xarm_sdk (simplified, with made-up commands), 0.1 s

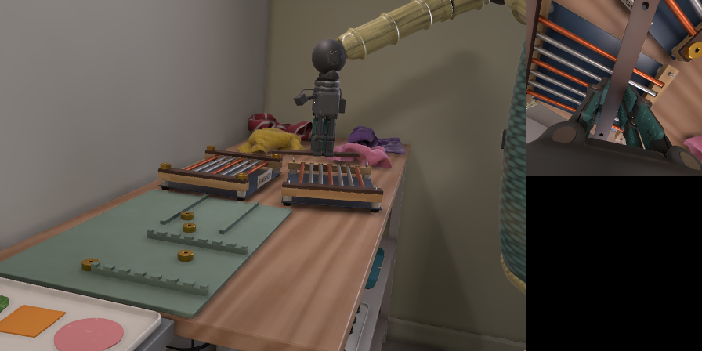R 652 -403 106, 0 1 -100, 55 -84 -1, 26. Base. Camera 147 862 366, 46 -86 -24, -88 -48 5
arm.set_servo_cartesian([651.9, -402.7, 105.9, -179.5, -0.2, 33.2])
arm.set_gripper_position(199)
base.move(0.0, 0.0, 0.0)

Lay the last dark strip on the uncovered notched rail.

arm.set_servo_cartesian([637.5, -452.3, 103.6, -179.9, 0.1, 26.5])
arm.set_gripper_position(117)
